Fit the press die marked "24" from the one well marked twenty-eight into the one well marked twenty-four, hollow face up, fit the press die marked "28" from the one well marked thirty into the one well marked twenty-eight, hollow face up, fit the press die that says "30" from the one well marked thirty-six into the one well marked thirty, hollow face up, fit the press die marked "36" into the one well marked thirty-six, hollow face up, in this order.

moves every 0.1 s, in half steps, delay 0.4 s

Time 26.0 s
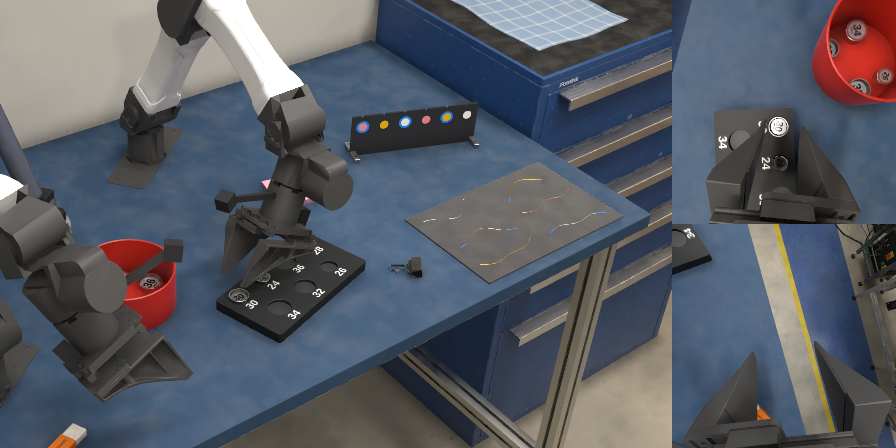C536 R470740498554584496550464421075 L478754562473587460445520581044

L460494538499636456500
L461494532501638457500
L464494528500638458500
L465496527501640460500
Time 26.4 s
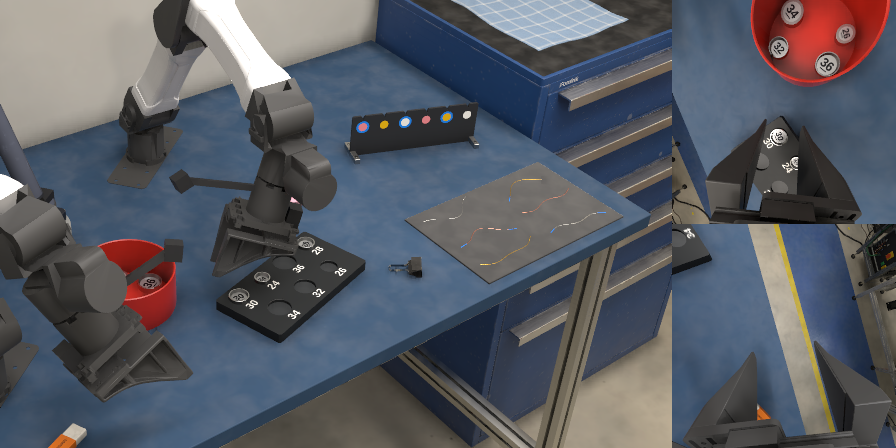C536 R470740498554584496550464421075 L471751562476593471505531595044

L466496525502640462500
L468492522502640462500
L469488517501640464500
L468490512501638467500
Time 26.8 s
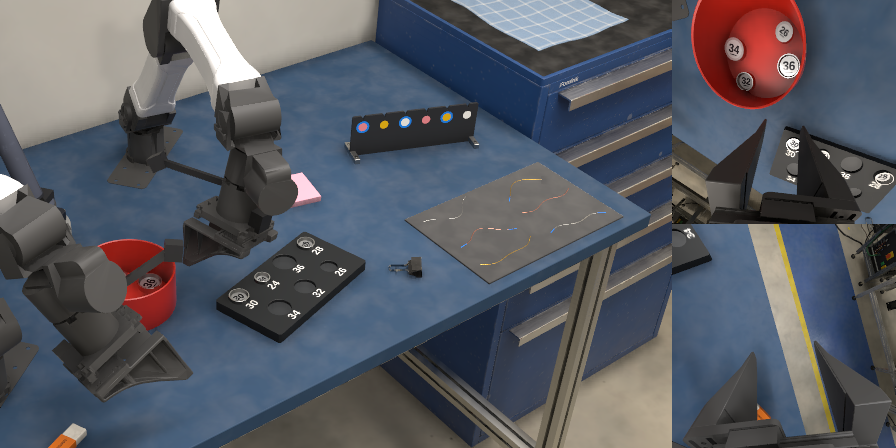C536 R470740498554584496550464421075 L464749563481597482565526572044

L467492506500634468500
L467498506502622472500
L470502508504606476500
L479502505502584482500
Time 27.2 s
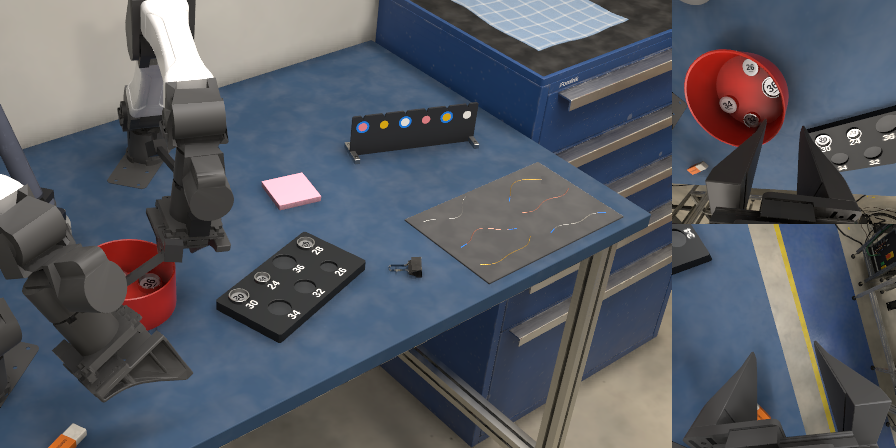C536 R470740498554584496550464421075 L456748565489599491598512517044

L487504501500564486500
L494504498500546490500
L498506499498532492500
L502504497
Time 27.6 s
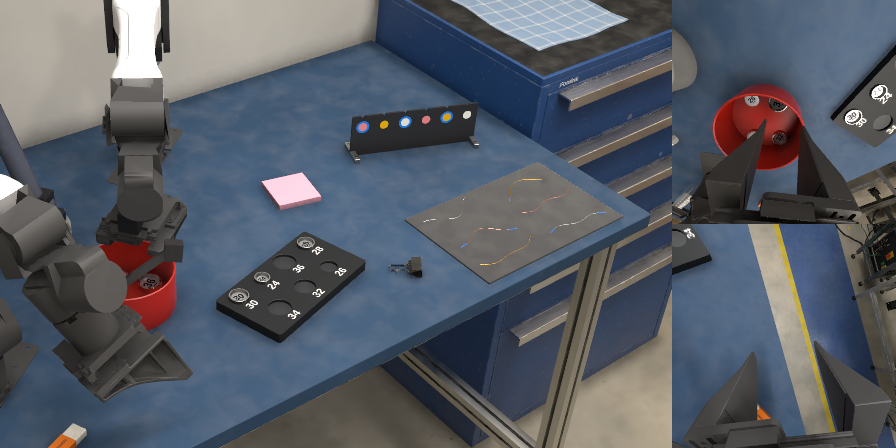C536 R470740498554584496550464421075 L449748566497600497593502462044

hold
hold
hold
hold
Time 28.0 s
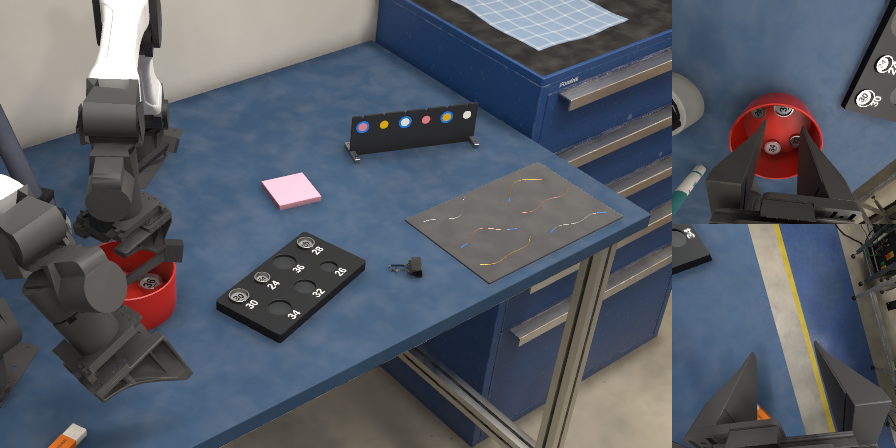C536 R470740498554584496550464421075 L447749567500600499582499443044

L502498497498502499500
hold
hold
L497516486496500499500
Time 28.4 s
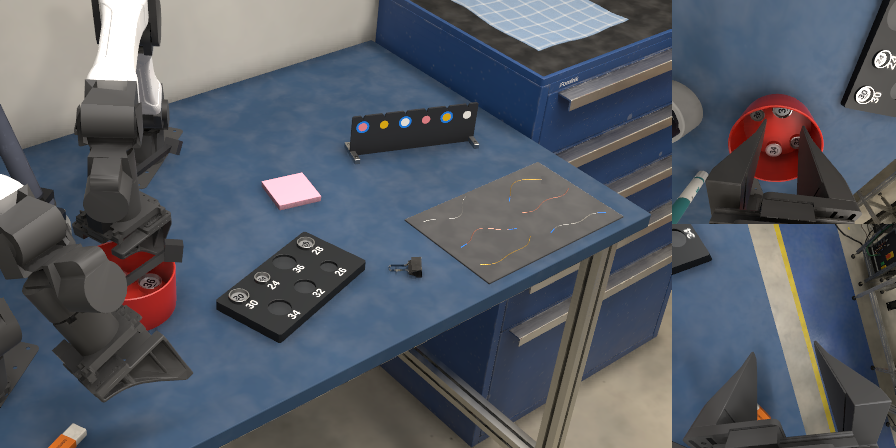C536 R470740498554584496550464421075 L447750567501600499580498440044

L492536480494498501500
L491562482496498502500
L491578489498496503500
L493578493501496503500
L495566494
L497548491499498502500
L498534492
